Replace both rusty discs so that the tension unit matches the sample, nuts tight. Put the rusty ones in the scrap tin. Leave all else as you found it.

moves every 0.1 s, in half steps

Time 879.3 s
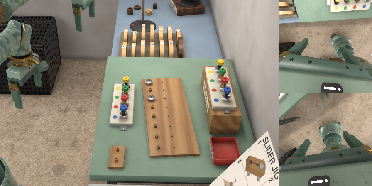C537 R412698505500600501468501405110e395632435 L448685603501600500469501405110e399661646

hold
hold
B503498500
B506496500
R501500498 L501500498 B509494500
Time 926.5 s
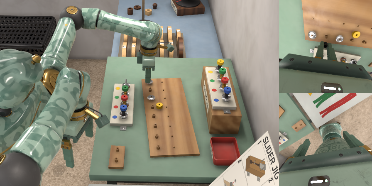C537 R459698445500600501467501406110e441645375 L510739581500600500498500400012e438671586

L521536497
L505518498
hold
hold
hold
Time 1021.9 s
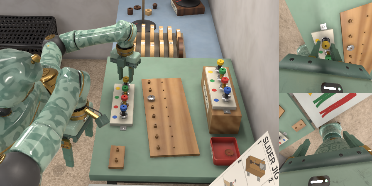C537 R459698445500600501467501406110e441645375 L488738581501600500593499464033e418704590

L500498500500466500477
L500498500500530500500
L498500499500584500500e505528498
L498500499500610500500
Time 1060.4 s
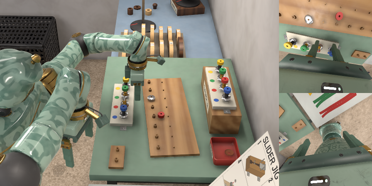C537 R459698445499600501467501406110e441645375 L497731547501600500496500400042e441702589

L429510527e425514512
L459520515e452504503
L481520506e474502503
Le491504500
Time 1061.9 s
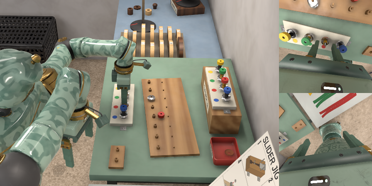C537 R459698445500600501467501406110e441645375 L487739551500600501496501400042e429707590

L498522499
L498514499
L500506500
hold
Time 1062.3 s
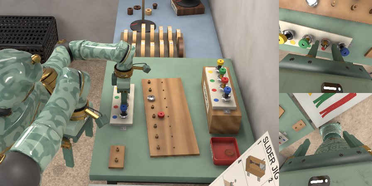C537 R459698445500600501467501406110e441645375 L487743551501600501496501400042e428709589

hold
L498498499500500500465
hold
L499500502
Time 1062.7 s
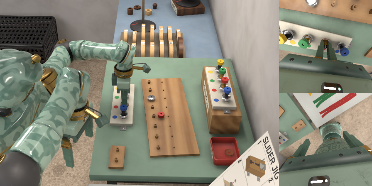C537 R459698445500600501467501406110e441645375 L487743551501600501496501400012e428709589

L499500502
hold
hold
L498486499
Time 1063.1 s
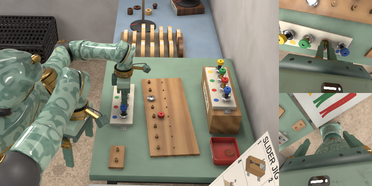C537 R459698445500600501467501406110e441645375 L487743551500600501496501400012e428709589

L500472500
L500452500
L503440499
L525446499
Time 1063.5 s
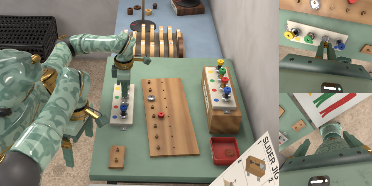C537 R459698445500600501467501406110e441645375 L487732551501600501496501400012e430704590

L551466501
L580494502
L597518502
L595540502
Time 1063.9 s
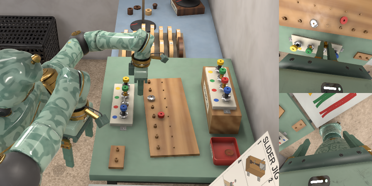C537 R459698445500600501467501406110e441645375 L504732551499600501496501400012e443699588

L580552502
L550550503
L523538503
L506522501
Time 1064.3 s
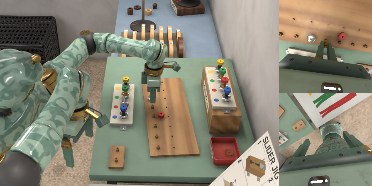C537 R459698445500600501467501406110e441645375 L514742552500600501496501400012e450697586

hold
hold
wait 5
L500502500
L500506500
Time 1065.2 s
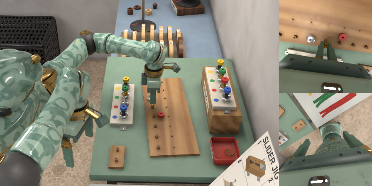C537 R459698445500600501467501406110e441645375 L514743552501600501496501400012e450698586

L498510499
L498512499
L499510502
L499506502
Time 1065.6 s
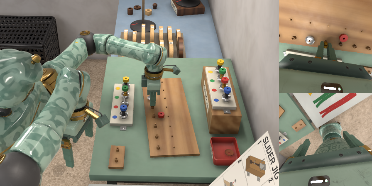C537 R459698445500600501467501406110e441645375 L514745552500600501496501400012e450698587

hold
hold
hold
L498498499500500500529
hold
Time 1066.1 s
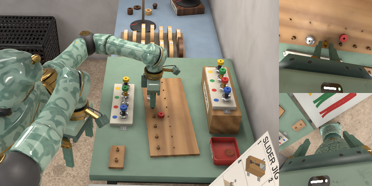C537 R459698445500600501467501406110e441645375 L514745552500600501496501400038e450698587

hold
L500498500
L500492500
L500484500
L487468500
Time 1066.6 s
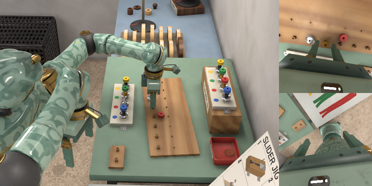C537 R459698445500600501467501406110e441645375 L514744552500600501496501400041e450698586

L465450498
L438442498
L417444497
L407460498
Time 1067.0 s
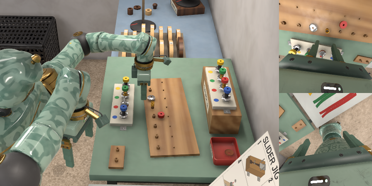C537 R459698445499600501467501406110e441645375 L503733551501600501496501400041e443700588

L404482499
L422504499
L453520499
L480522499
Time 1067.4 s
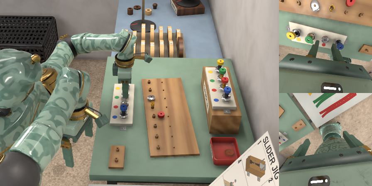C537 R459698445500600501467501406110e441645375 L487733551501600501496501400041e431704590

L494512499
hold
hold
L498500499
hold
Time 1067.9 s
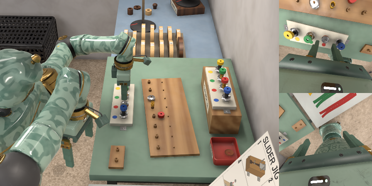C537 R459698445500600501467501406110e441645375 L487734551500600501496501400041e430705590

hold
hold
L500510500
L498522499
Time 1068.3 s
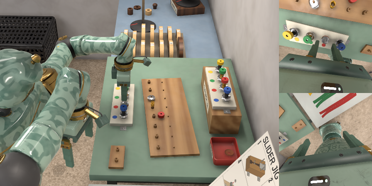C537 R459698445500600501467501406110e441645375 L487736551500600501496501400041e430705590

L497534501
L497542501
L498538499
L498530499
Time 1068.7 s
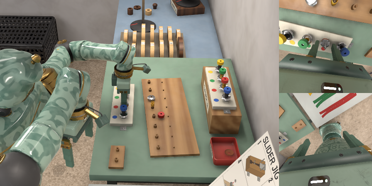C537 R459698445500600501467501406110e441645375 L487744551500600501496501400041e428709589

L498518499
L500508500
hold
hold
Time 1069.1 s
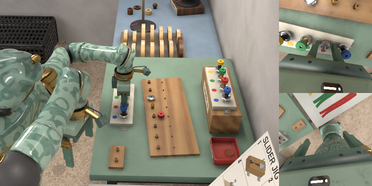C537 R459698445500600501467501406110e441645375 L487746551500600501496501400041e427711589

L497496501500500500473
hold
L498498499
hold
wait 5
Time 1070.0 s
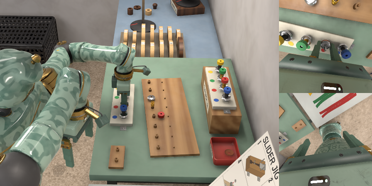C537 R459698445500600501467501406110e441645375 L486745551500600501496501400030e427711589

L498494499
L498490499
L498486499
L498484499
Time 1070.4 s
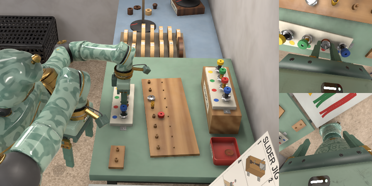C537 R459698445500600501467501406110e441645375 L486743551500600501496501400030e428710589

L498482499
L500484500
hold
L498496499
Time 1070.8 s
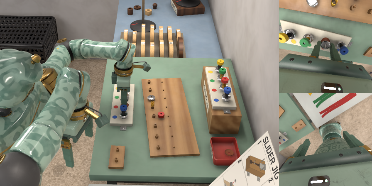C537 R459698445500600501467501406110e441645375 L486741551500600501496501400030e428708589

hold
hold
L500492500
L500482500
L500470500
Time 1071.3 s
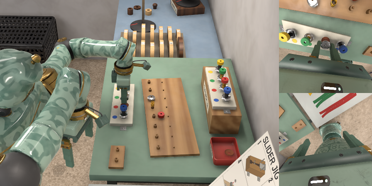C537 R459698445500600501467501406110e441645375 L486739551500600501496501400030e429707590

L503462504
L515462519
L531470536
L552486557
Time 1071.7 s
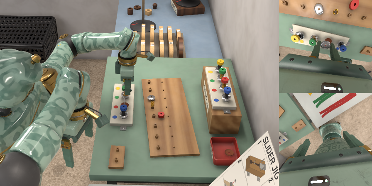C537 R459698445500600501467501406110e441645375 L491732556500600500496500400030e431703590

L565502572
L571518578501502498500
L569528577
L564540570501500498500
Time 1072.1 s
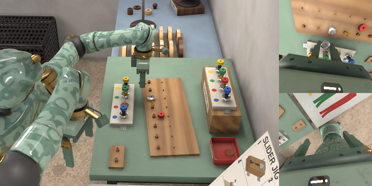C537 R459698445500600501467501406110e441645375 L506736572500600500495500400030e438704589

L553548560
L534546539
L515534519e506516496
L504518506
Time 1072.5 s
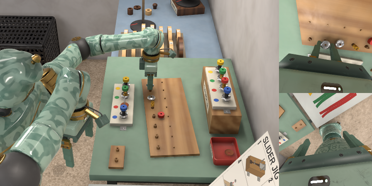C537 R459698445500600501467501406110e441645375 L513744579500600500496500400030e442706588

hold
L500502500
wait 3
L498498499
hold
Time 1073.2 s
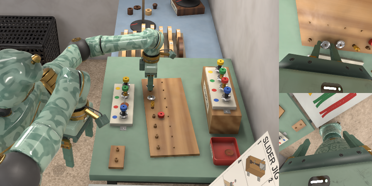C537 R459698445500600501467501406110e441645375 L513744579501600501496501400030e442706588

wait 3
L500500500
L500506500
L500510500
L497510501
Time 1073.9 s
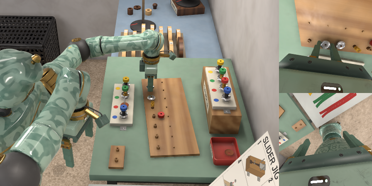C537 R459698445500600501467501406110e441645375 L513746579500600501496501400030e442707588

L497506501
L498504499
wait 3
L500498500500500500512
hold
hold
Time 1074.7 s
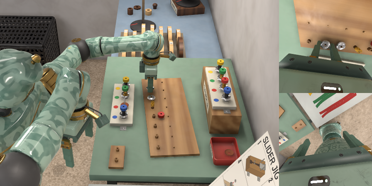C537 R459698445500600501467501406110e441645375 L513747579500600501496501400030e441707588

hold
hold
hold
L497488501
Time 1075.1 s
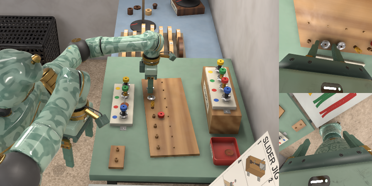C537 R459698445500600501467501406110e441645375 L513747579500600501496501400042e441707588

L497470501
L491454491
L478448476
L460448455
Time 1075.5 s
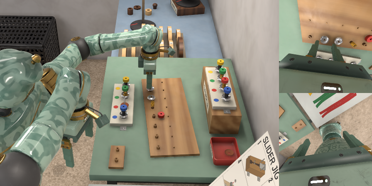C537 R459698445500600501467501406110e441645375 L511739577501600501496501400042e441705588

L444452438
L435460429
L430470425
L430484425
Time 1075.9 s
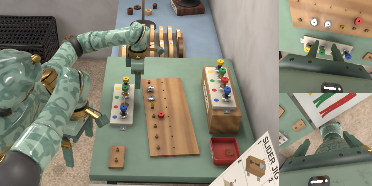C537 R459698445499600501467501406110e441645375 L498731563501600501496501400042e435704589

L434498427
L446512442499500502500
L468522466
L485522486
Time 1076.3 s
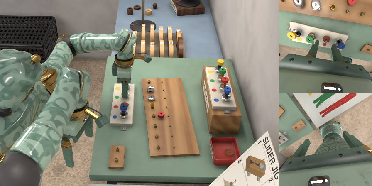C537 R459698445500600501467501406110e441645375 L487733552501600502496502400042e430704590

L496512496
hold
hold
hold
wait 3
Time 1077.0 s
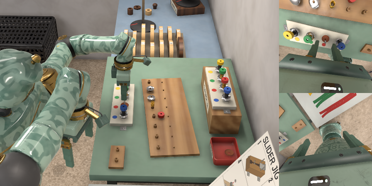C537 R459698445500600501467501406110e441645375 L486734551500600501496501400042e430705590

L500512500
L500526500e495520497
L500538500e490530497
L498546499
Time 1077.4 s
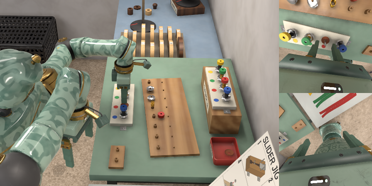C537 R459698445500600501467501406110e441645375 L487739551500600501496501400042e429708589

L498542499
L497532501
L499520502
L500510500
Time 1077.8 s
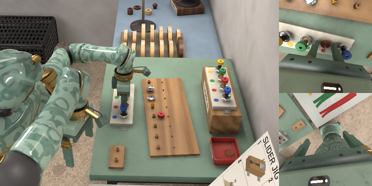C537 R459698445500600501467501406110e441645375 L487747551500600501496501400042e427712589

hold
hold
L497498501500500500472
hold
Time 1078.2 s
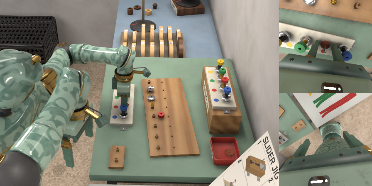C537 R459698445500600501467501406110e441645375 L487747551500600501496501400038e427712589

L500500500
hold
hold
hold
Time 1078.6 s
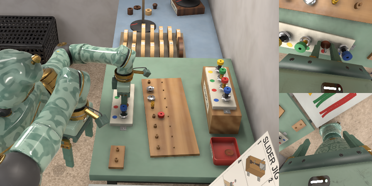C537 R459698445500600501467501406110e441645375 L487747551500600501496501400030e427712589

L498482499
L500464500
L500444500
L502434496
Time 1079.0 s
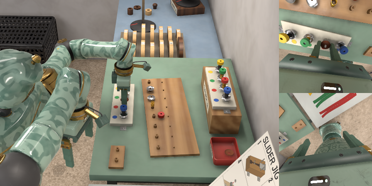C537 R459698445500600501467501406110e441645375 L487739551500600501496501400030e428708589

L517442479501500498500
L535458461
L559474440500500496500
L575480426499500493500
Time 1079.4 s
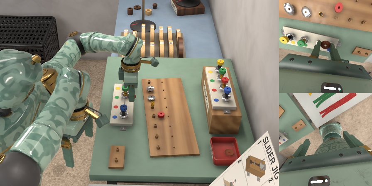C537 R459698445500600501467501406110e441645375 L495731542502600501496501400030e441700589

L582484420497500492500
L587488420497500492500
L588492421499500493500
L590494422499500493500
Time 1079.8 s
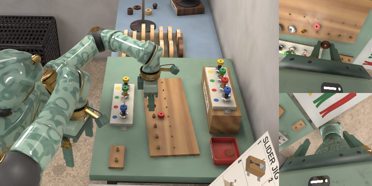C537 R459698445500600501467501406110e441645375 L513729525506600501496501400030e462691581

L591498425498500490500
L594500428498500490500
L595502431498500490500
L598504433e564462429
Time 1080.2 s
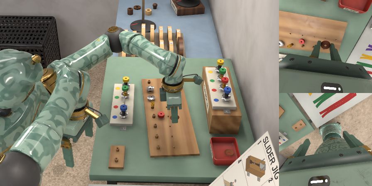C537 R459698445500600501467501406110e441645375 L533729510510599500496500400030e479683568

L600506438499500493500
L603508442498500490500
L603516446498500490500
L603522455500500491500
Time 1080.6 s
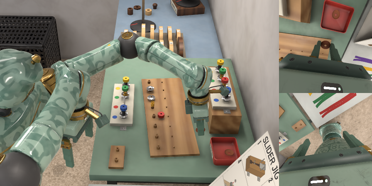C537 R459698445500600501467501406110e441645375 L554732497514599499496499400030e491679550

L598532464501500489500
L589542473
L562540488500500491500
L532534498e506506479
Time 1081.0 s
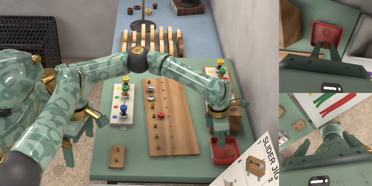C537 R459698445500600501467501406110e441645375 L569740491519598499496500400030e499683535

L512518504
L503504504499500497500
hold
hold
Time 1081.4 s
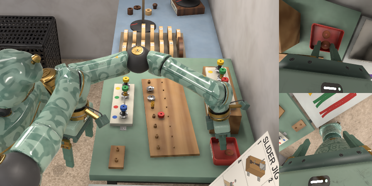C537 R459698445500600501467501406110e441645375 L570742492520598498496499400030e499682534

hold
hold
L500510500
L501524498
L501534498
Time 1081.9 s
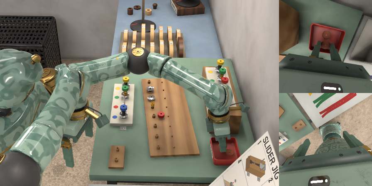C537 R459698445500600501467501406110e441645375 L570745491520598498496499400030e499683534

L500534500
L499526502
L497516501
L497508501
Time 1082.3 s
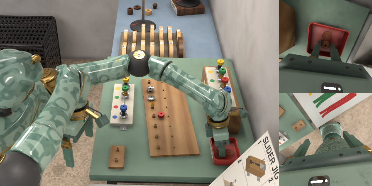C537 R459698445500600501467501406110e441645375 L570750492520598498496499400030e500686534

hold
hold
hold
L500498500500500500510
L500498500500500500507
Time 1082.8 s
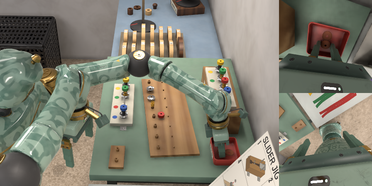C537 R459698445500600501467501406110e441645375 L570751492520598498496499400040e500686534

L498498499
L498498499
L498494499
L500486500
